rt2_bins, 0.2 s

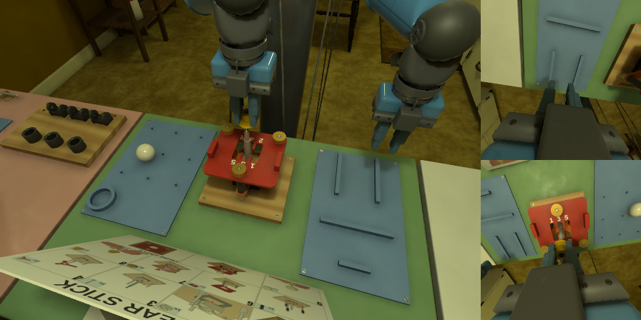R 372 8 216, 0 0 -100, 0 -100 0, 20. L 312 276 147, 0 0 -100, -1 -100 0, 24. Base. Camera 738 123 558, -59 -22 -77, -28 96 -6

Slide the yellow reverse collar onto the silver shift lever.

0 130 127 127 128 128 128 224 128 128 128 128 128 128 191 128 128 128
